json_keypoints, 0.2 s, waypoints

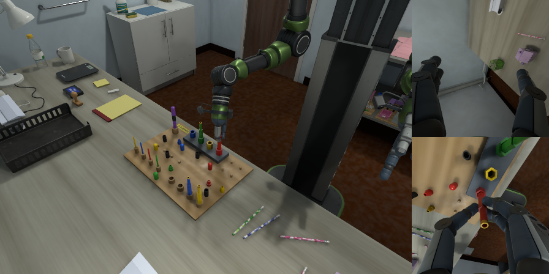R 408 -281 123, -4 -1 -100, -91 -40 4, 3, tips 0 -10 146, 12 11 146, -12 9 147. L 546 222 406, 86 0 -51, -51 0 -86, 126, tips 0 75 145, 12 -74 147, -12 -74 147. Base. Camera 1047 142 775, -60 -46 -65, -60 80 -1
{"right": {"points": [412.4, -280.1, 243.2, 418.6, -276.1, 122.9, 397.3, -285.5, 123.7], "thumb": [0.0, -10.1, 145.6], "index": [11.5, 11.2, 146.4], "middle": [-11.5, 9.4, 146.8]}, "left": {"points": [442.6, 222.2, 467.1, 508.2, 222.3, 342.9, 583.1, 222.4, 468.3], "thumb": [0.0, 75.2, 145.4], "index": [11.5, -74.1, 146.5], "middle": [-11.5, -74.1, 146.5]}, "base": [0.0, 0.0, 0.000]}

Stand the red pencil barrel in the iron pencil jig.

{"right": {"points": [411.4, -279.2, 231.2, 417.1, -276.7, 111.0, 398.9, -284.9, 111.6], "thumb": [0.0, -3.9, 142.8], "index": [11.5, 7.2, 144.9], "middle": [-11.5, 4.3, 144.9]}, "left": {"points": [442.1, 222.0, 467.0, 507.8, 222.1, 342.8, 582.6, 222.2, 468.3]}, "base": [-0.5, 0.0, 0.000]}
